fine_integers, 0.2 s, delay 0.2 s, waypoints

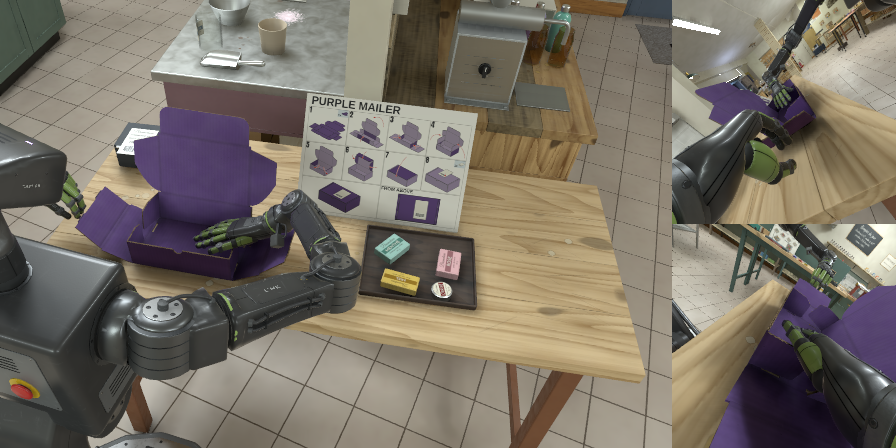R 468 -128 4, -17 19 -97, -8 98 20, 29, tips 57 103 74, 27 141 100, 4 153 102, -18 145 97, -40 123 85. L 438 277 64, 5 -47 -88, -8 88 -47, 21, tips 15 -28 125, 24 -65 125, 7 -65 125, -10 -40 66, -22 -40 59. Base. Camera -376 -567 1051, 70 17 -70, 28 -96 5
46828,-12752,411,1385,-29644,-2916,2903,5746,10322,7431,2653,14099,10020,413,15350,10190,-1772,14468,9749,-4010,12265,8486,43779,27703,6397,-1455,30192,-7525,2136,1480,-2845,12453,2372,-6496,12543,673,-6467,12509,-1015,-4003,6569,-2166,-3950,5899,0,0,0

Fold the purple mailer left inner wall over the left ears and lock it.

46713,-12853,-209,1369,-29439,-2872,2857,5438,10374,7505,2680,14365,9674,406,15347,10194,-1768,14452,9762,-4041,12216,8570,43836,27706,6400,-1466,30207,-7475,2158,1475,-2762,12413,2339,-6486,12542,716,-6501,12475,-1021,-4038,6532,-2157,-3957,5883,57,-19,0
